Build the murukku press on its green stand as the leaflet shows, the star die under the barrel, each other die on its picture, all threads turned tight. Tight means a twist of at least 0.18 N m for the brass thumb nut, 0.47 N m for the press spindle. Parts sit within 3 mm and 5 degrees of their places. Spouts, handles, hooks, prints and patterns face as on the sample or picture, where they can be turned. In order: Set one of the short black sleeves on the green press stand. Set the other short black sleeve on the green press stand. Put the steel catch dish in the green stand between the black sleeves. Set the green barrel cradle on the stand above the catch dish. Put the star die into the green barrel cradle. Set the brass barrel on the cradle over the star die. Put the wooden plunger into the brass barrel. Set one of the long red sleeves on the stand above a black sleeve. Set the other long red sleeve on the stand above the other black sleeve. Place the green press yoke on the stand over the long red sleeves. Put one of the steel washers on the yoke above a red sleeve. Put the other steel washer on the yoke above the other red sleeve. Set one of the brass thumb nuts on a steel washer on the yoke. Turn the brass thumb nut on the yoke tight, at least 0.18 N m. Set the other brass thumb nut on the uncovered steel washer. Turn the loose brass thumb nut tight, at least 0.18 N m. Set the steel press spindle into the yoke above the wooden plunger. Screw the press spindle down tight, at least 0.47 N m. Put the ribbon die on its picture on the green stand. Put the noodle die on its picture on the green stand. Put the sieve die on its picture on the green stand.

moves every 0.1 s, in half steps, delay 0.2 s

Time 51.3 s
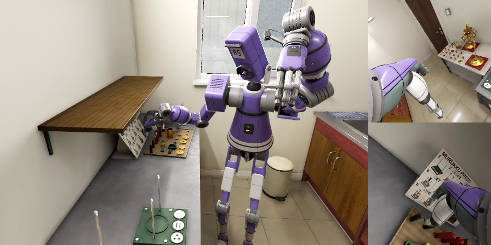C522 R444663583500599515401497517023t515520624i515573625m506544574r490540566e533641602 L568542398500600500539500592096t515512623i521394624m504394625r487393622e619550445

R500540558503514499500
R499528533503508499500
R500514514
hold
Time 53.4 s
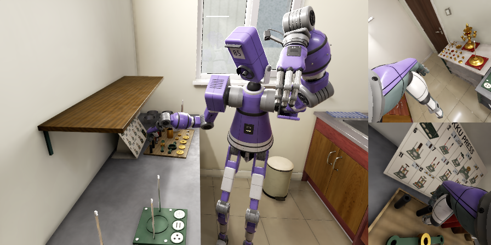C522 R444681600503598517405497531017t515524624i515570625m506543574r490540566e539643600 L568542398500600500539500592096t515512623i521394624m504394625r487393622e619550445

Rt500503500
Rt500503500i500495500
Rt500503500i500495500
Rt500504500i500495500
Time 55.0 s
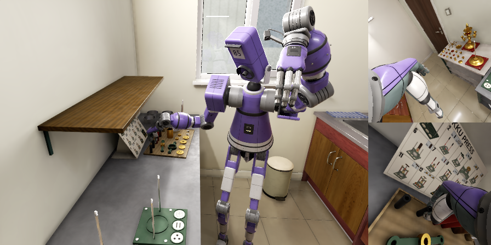C522 R444681600503598517405497531006t515531624i516559625m506544567r490540559e539643600 L568542398500600500539500592096t515512623i521394624m504394625r487393622e619550445

Rm500500497r500501498
hold
Rt502516495m500501498r500501499
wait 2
R503484499
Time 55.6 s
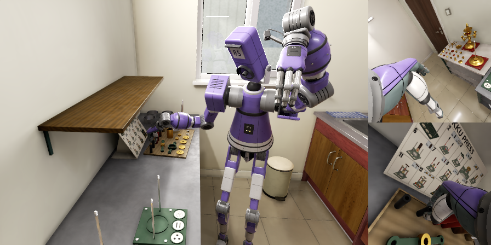C522 R444681600503598517405497531006t515531624i516559625m507545563r490542556e539643600 L568542398500600500539500592096t515512623i521394624m504394625r487393622e619550445

R501466498
R501454496500498500500
R501448488
R502440468502494501500
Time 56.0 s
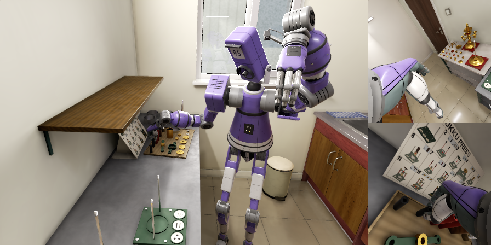C522 R445675599502598517405497531006t516531624i516559625m507545563r490542556e539642602 L568542398500600500539500592096t515512623i521394624m504394625r487393622e619550445

R504438445501490503500
R503444425499488502500
R501452412499484502500
R501462402500482500500
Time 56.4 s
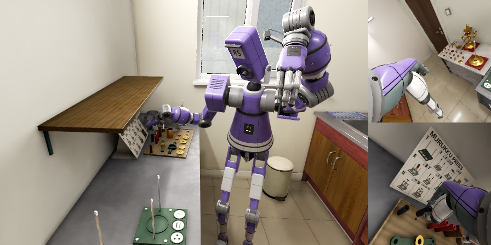C522 R445662588500598517403495524006t516531624i516559625m507545563r490542556e534641602 L568542398500600500539500592096t515512623i521394624m504394625r487393622e619550445

R503472399500482500500e456500483
R503482396499484502500e456500480
R502488393499482502500
R502492393497482501500
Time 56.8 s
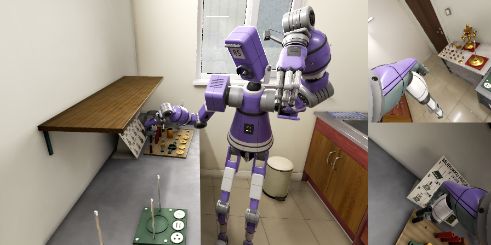C522 R446656566496598517401494511006t516531624i516559625m507545563r490542556e525641598 L568542398500600500539500592096t515512623i521394624m504394625r487393622e619550445

R500494396497482501500
R502490397498482503500
R503486396498480503500
R504484397497480501500
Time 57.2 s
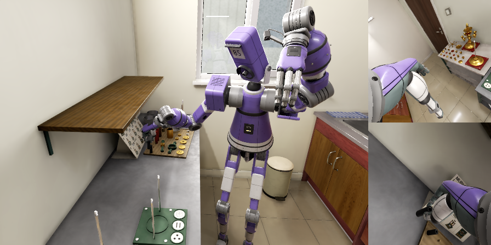C522 R446654542492598516400492497006t516531624i516559625m507545563r490542556e514642590 L568542398500600500539500592096t515512623i521394624m504394625r487393622e619550445

R507484396497482501500
R509482397499482502500e449490447
R509482397498482503500e450486442
R510482396497484501500
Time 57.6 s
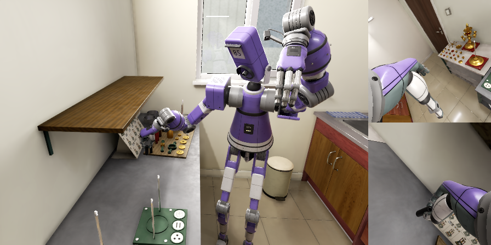C522 R447650517488598514402491482006t516531624i516559625m507545563r490542556e502640578 L568542398500600500539500592096t515512623i521394624m504394625r487393622e619550445

R510482396497482501500
R507482396497482501500
R506482398497482501500
R509478397497482501500
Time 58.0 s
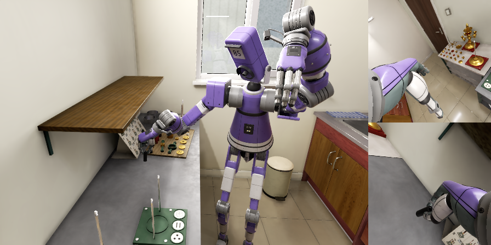C522 R449646493486598511405490470006t516531624i516559625m507545563r490542556e493638562 L568542398500600500539500592096t515512623i521394624m504394625r487393622e619550445

R512476397497484501500
R518476399497486501500t503516495r500501500
R522476399500488500500
R525474399501490498500
